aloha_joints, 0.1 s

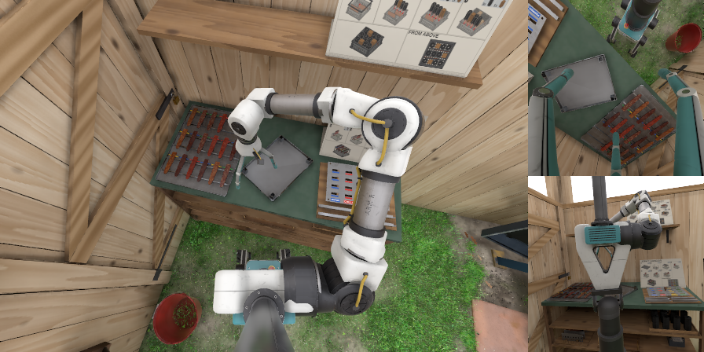R joints 134 13 -130 99 -47 64 150, 441 42 293, 0 0 -100, 0 100 0, 175, tips 0 -96 200, 83 48 200, -83 48 200. Torso joints 442. Base. Camera 41 -5 1085, 41 0 -91, -1 -100 0
[2.344, 0.219, -2.262, 1.722, -0.813, 1.115, 2.616, 1.00, 0.000, -0.096, 0.200, 0.083, 0.048, 0.200, -0.083, 0.048, 0.200, 0.442, 0.000, 0.000, 0.000]

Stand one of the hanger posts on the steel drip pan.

[2.344, 0.220, -2.262, 1.722, -0.813, 1.115, 2.616, 1.00, 0.000, -0.090, 0.200, 0.079, 0.046, 0.200, -0.090, 0.052, 0.197, 0.442, 0.000, 0.000, 0.000]
